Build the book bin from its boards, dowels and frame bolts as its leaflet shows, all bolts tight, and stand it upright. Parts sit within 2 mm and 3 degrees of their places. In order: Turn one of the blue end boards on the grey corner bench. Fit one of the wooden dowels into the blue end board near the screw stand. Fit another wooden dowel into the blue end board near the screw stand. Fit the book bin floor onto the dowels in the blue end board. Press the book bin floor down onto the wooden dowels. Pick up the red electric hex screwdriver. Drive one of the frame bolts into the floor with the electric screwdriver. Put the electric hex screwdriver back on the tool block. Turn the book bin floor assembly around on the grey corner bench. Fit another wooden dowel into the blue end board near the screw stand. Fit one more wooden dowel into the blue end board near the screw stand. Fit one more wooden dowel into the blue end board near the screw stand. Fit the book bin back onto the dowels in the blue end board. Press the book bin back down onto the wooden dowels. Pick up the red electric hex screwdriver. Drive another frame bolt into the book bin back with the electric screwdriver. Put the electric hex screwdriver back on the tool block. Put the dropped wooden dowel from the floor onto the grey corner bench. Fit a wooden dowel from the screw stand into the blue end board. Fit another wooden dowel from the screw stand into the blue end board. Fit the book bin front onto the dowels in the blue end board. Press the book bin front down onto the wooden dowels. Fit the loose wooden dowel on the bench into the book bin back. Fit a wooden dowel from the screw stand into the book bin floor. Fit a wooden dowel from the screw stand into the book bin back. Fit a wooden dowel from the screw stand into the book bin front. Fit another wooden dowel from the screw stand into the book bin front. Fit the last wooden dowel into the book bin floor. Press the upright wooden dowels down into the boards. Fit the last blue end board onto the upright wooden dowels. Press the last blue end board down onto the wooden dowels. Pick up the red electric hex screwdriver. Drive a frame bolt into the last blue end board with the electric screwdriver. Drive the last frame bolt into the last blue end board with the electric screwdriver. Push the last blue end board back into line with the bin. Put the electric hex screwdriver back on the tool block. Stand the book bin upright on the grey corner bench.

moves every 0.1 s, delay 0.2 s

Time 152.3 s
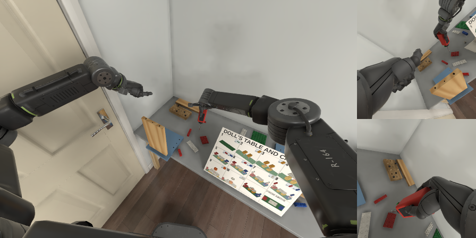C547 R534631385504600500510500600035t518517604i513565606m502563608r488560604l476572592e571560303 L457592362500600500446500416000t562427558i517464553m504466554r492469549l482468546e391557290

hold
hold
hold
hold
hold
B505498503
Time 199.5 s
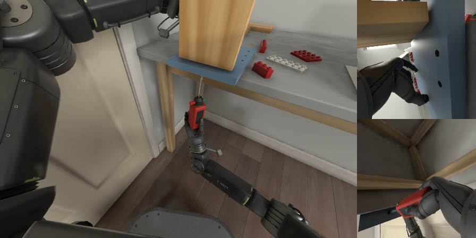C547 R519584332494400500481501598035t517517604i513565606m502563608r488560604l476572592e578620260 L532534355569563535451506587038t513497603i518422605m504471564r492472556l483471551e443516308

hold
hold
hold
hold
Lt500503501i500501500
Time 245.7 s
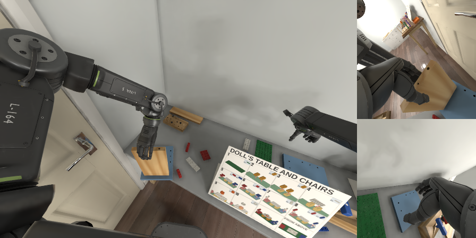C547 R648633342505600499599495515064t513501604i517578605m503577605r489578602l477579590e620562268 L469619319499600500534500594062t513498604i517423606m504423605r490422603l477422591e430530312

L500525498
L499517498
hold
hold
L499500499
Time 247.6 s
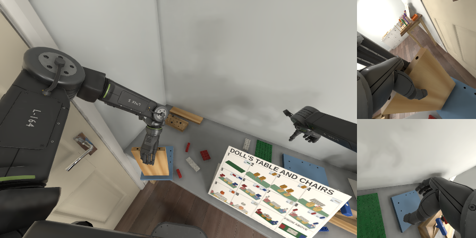C547 R648633342505600499599495515064t513501604i517578605m503577605r489578602l477579590e620562268 L469631318500600500534500594035t515481605i518435606m503433606r489434603l476424591e432537314

Lt503470486i499512499m501513499r501511499l501504500
Lt503470483i500514498m500510498
Lt501469483m501514496
Lt500469482i500515497r501505498
Lr501507497
Lr502509496
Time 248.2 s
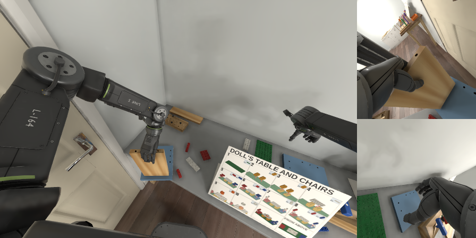C547 R648633342505600499599495515064t513501604i517578605m503577605r489578602l477579590e620562267 L469631319500600500534500594011t518464604i519437607m503443608r489447603l477430592e432537314

Lr502510495
hold
L498499499
L498493499r498502500
L498486499r497503500
L499480498r497505500
L499476498r499507499
L500476498r501507498e498484495
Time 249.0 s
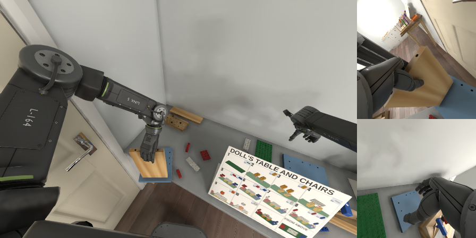C547 R648633342505600498599495515064t513501604i517578605m503577605r489578602l477579590e620561267 L469629318500600500534500594012t518464604i519437607m503443608r489447603l477430592e432536313

L500474498r503506497l501500500
L500481499
L499489499
hold
hold
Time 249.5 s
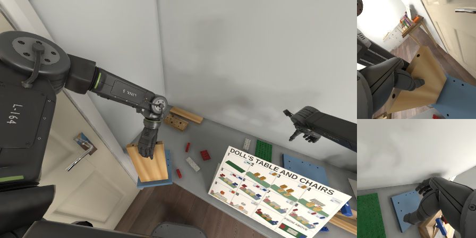C547 R648633342505600499599495515064t513501604i517578605m503577605r489578602l477579590e620561267 L469620318500600500534500594011t520464604i518437607m503444608r489452602l476430592e430530311

hold
hold
hold
hold
L500497498
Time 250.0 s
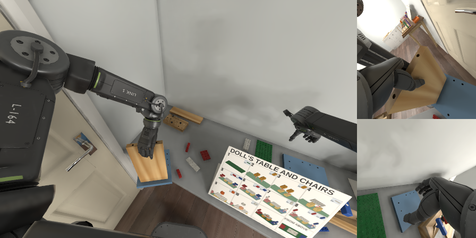C547 R648633342505600499599495515064t513501604i517578605m503577605r489578602l477579590e620561267 L469620318500600499534500594011t520464604i518437607m503444608r489452602l477430592e430529311

hold
hold
hold
L498496504501508500500
L496494511501515500500
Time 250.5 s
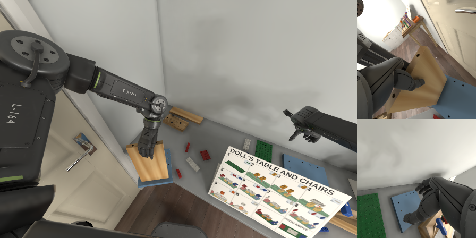C547 R648633342505600499599495515064t513501604i517578605m503577605r489578602l477579590e620561267 L469620318500600499534500594011t520464604i518437607m503444608r489452602l477430592e430529311

L496493515501521500500e517495502
L496493517501523500500e523490501
L497493517501524500500e526487500
L496492516501524500500e525487499
L496492515501523500500e522489499
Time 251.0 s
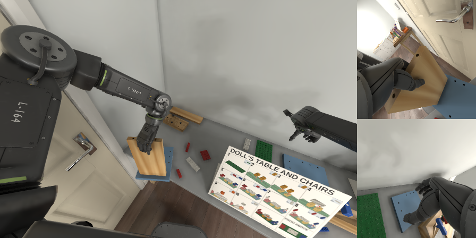C547 R648633342505600499599495515064t513501604i517578605m503577605r489578602l477579590e620561267 L468618324501600500556500583011t520464604i518437607m503444608r489452602l477430592e435528312

L496493514501523500500e518491499
L495494514501523500500e514494499
L496494513501523500500
L496495512501523500500
L496495511501524500500
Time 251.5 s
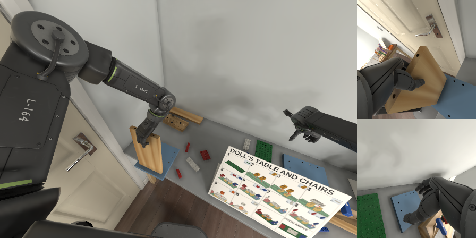C547 R648633342505600499599495515064t513501604i517578605m503577605r489578602l477579590e620561267 L467617331501600499581500558011t520464604i518437607m503444608r489452602l477430592e443523311

L496496509501524500500
L496496509501523500500
L496497508501523500500
L497497508501523500500
L497497509501523500500
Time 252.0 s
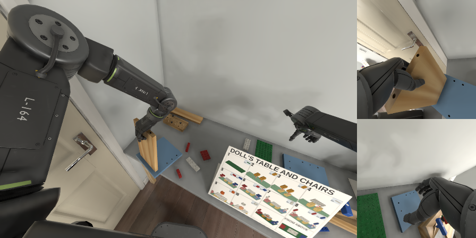C547 R648633342505600499599495515064t513501604i517578605m503577605r489578602l477579590e620561267 L465616336500600499597500526011t520464604i518437607m503444608r489452602l477430592e444521310

L498497509501523500500
L498497509501523500500
L498497509501523500500
L499496510501523499500
L500496510501523499500
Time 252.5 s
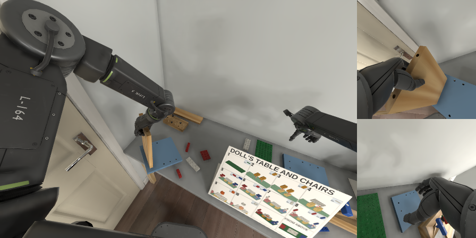C547 R648633342505600499599495515064t513501604i517578605m503577605r489578602l477579590e620561267 L465616340500600500600500491011t520464604i518437607m503444608r489452602l477430592e444519309

L500496510501524499500e490500499
L500497509500524500500e489502500
L501497509500523500500e488502500
L501497510501523499500e489502499
L502497510501523499500e488502499
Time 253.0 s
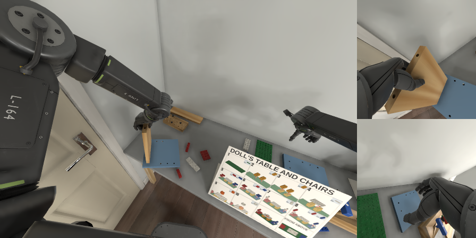C547 R648633342505600499599495515064t513501604i517578605m503577605r489578602l477579590e620561267 L465616346500600500590500456011t520464604i518437607m503444608r489452602l477430592e440519309

L502496510501523499500e481506499
L503496509500523499500e476514501
L502498509500523499500e471518501
L501502508501519499500e476519502
L500507505501514499500e483519503
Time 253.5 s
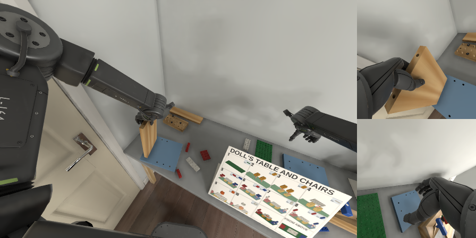C547 R648633342505600499599495515064t513501604i517578605m503577605r489578602l477579590e620561267 L467616350500600499569500428011t520464604i518437607m503444608r489452601l477430592e434520308

L500513502501508499500e489522505
L500516500e495522506
L499515499e496520505
L498512499e496517504
L494509500e492517502
